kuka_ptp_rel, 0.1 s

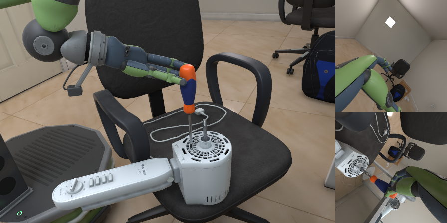R joints 98 57 -21 118 -59 -97 -95, -10 -740 774, 11 -97 -23, 94 17 -28, 23, tips 26 48 145, 24 87 145, 6 84 146. L joints -21 51 0 139 -4 -83 56, 532 -86 1014, 38 -88 -27, -92 -36 -12, 118, tips 15 27 141, 23 -110 144, 6 -110 144. Torso joints 524. Camera -432 -980 987, 72 47 -52, 50 -86 -10

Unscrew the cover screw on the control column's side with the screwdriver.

R: PTP_REL {A1 -0.02, A2 -0.25, A3 -0.08, A4 0.18, A5 -0.09, A6 0.01, A7 0.06}
R: GRIP(8.1)
